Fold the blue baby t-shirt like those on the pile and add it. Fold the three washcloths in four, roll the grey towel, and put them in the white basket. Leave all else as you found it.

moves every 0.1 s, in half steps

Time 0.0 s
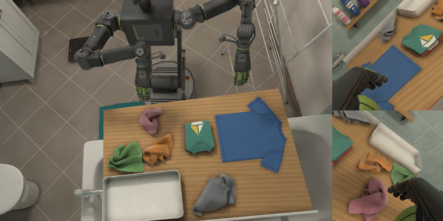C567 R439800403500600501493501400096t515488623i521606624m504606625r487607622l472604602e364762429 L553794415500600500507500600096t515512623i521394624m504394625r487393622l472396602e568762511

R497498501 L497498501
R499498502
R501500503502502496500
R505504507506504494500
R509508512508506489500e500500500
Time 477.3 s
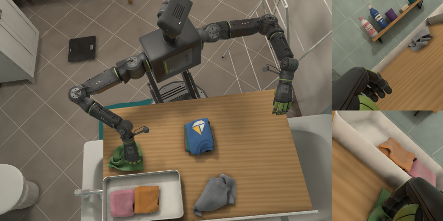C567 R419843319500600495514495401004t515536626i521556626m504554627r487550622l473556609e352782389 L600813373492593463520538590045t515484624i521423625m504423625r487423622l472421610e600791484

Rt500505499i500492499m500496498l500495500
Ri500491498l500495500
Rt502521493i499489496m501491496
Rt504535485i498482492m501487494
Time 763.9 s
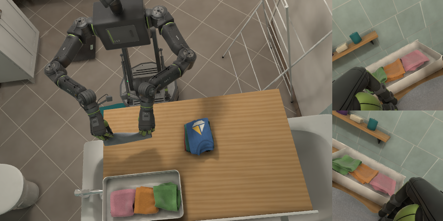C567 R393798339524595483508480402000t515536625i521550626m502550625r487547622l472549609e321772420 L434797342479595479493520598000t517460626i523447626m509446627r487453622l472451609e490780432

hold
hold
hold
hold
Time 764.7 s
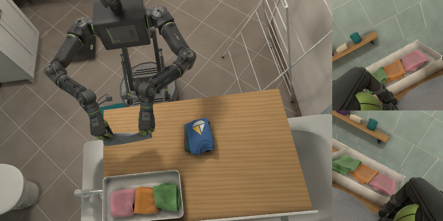C567 R393797339524595482508480402000t515536625i521550626m502550625r487547622l472549609e321772420 L434796342479595479493520598000t517460626i523447626m509446627r487453622l472451609e490780432

B515500500
B525499500
B534499500
B541499500
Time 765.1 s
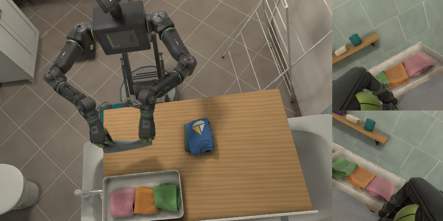C567 R394798327524595482508480402000t515536625i521550626m502550625r487547622l472549609e322772410 L435797330479595479493520598000t517460626i523447626m509446627r487453622l472451609e490780422

B546499501
B549499501
B550499500
B550499500
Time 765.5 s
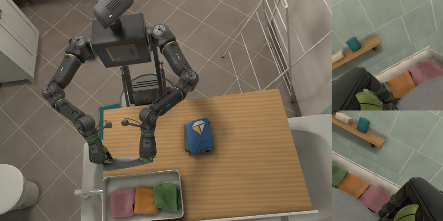C567 R396798304524595483508480402000t515536625i521550626m502550625r487547622l472549609e323772389 L436797308479595479492520598000t517460626i523447626m509446627r487453622l472451609e491780401

B548499501
B544499501
B539499500
B532499500
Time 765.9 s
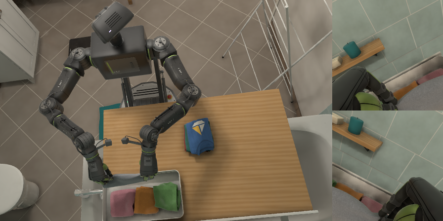C567 R397798285524595483508480402000t515536625i521550626m502550625r487547622l472549609e324772369 L438797289479595479492520598000t517460626i523447626m509446627r487453622l472451609e493780381

B523499500
B514500500
hold
hold
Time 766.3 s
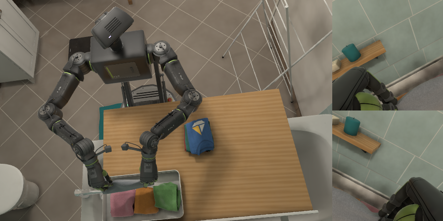C567 R397798281524595483508480402000t515536625i521550626m502550625r487547622l472549609e324772362 L438797284479595479492520598000t517460626i523447626m509446627r487453622l472451609e494780374

hold
hold
hold
hold
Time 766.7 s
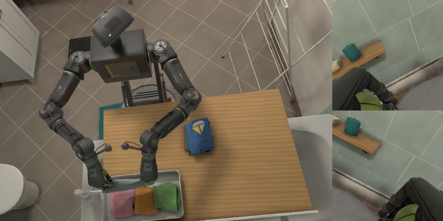C567 R397798281524595483508480402000t515536625i521550626m502550625r487547622l472549609e325772362 L438797284479595479492520598000t517460626i523447626m509446627r487453622l472451609e493780374

hold
hold
R500496504 L500496504
hold
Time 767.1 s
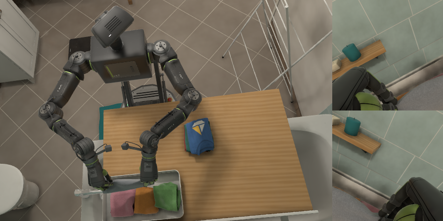C567 R397798281524595483508480402000t515536625i521550626m502550625r487547622l472549609e325772362 L438797284479595479492520598000t517460626i523447626m509446627r487453622l472451609e493780374

hold
hold
hold
hold
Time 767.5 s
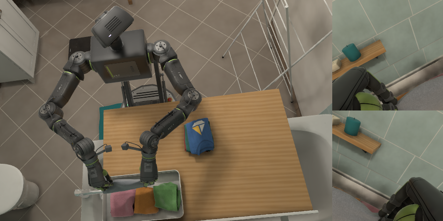C567 R397798281524595483508480402000t515536625i521550626m502550625r487547622l472549609e325772362 L438797284479595479492520598000t517460626i523447626m509446627r487453622l472451609e493780374

hold
R500512496 L500512496
R500526487502500501500 L502526488502500501500
R501534485504500500500 L501534485
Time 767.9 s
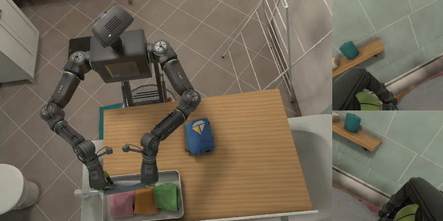C567 R397802279524596484508481402000t515536625i521550626m502550625r487547622l472549609e326773361 L438801282478596480492519598000t517460626i523447626m509446627r487453622l472451609e492781374

R501530485 L501532485503498499500
R501530485 L502530488503498499500
R500530487502500501500 L501528489
R500528491 L502528492502500501500
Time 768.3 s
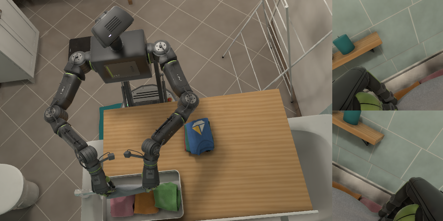C567 R398809275524596485508483402000t515536625i521550626m502549625r487547622l472549609e329777360 L439808278479596481491517598000t517460626i523448626m509446627r487453622l472451609e490784373

R500528496503500499500 L500530496
R501530498503500499500 L499530497503500499500
R501528498502500501500 L500528500503500499500
R498522504504500502500 L500522504504500500500
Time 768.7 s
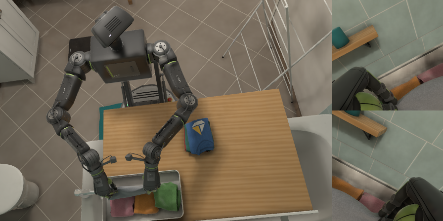C567 R398816274524596487509485402000t515536625i521550626m502549625r487547622l472549609e330780360 L439815278479596483491515598000t517460626i523448626m509446627r487453622l472451609e489787373

R499516511504500500500 L501518510
R498514512504500500500 L500514513504500500500
R498516512 L500514513
R498514517503500499500e492502502 L499512515502500501500
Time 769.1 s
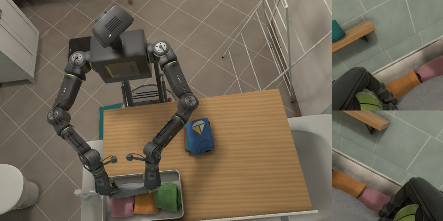C567 R398820276524597490509488401000t515536625i521550626m502549625r487547622l472549609e329782360 L439819280478597486491512599000t517460626i523448626m509446627r487453622l472451609e490789373

R498512520504500500500 L498512520502500501500
R498508520 L498512521504500500500
R499512522 L499512522
R497516526504500500500 L499514527504500500500
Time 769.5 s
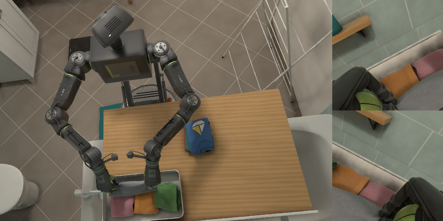C567 R398823281524597492509490401000t515536625i521550626m502549625r487547622l472549609e327783361 L438822284478597488491510599000t517460626i523448626m509446627r487453622l472451609e492791375

R496518528 L498518529e514506508
R498512520 L498512520
R499502511502500501500
hold
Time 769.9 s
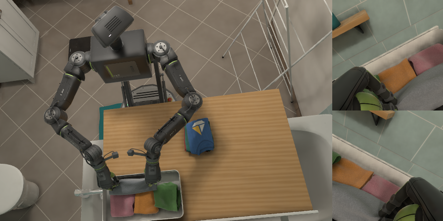C567 R397826284523597494509492401000t515536625i521550626m502549625r487547622l472549609e324784362 L438824287478597489491509599000t517460626i523447626m509446627r487453622l472451609e495792376

hold
R500498500
hold
hold
hold
